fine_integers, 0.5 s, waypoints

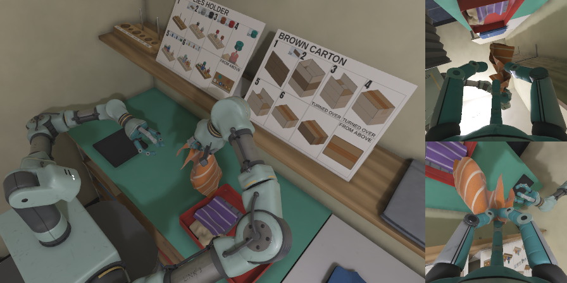R 461 -24 425, 5 48 -88, -7 88 48, 2, tips 0 -5 148, 8 7 147, -8 9 148. L 449 198 253, 14 -95 -27, 95 21 -25, 35, tips 0 26 146, 22 -13 147, -22 -13 147. Base. Camera 47 -437 1043, 53 46 -71, 70 -71 6
46139,-2401,42453,-894,29733,7600,183,0,-478,14785,761,662,14670,-763,911,14833,44883,19811,25257,11049,16817,-11399,3546,0,2553,14623,2247,-1300,14672,-2229,-1280,14684,0,0,0

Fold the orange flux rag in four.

46088,-1993,41984,3719,30191,8806,3920,0,2493,12649,-2431,-1376,11803,2615,-1467,11680,44857,19811,25250,11049,16812,-11400,3510,0,2563,14622,2263,-1297,14668,-2233,-1294,14679,0,1,-4
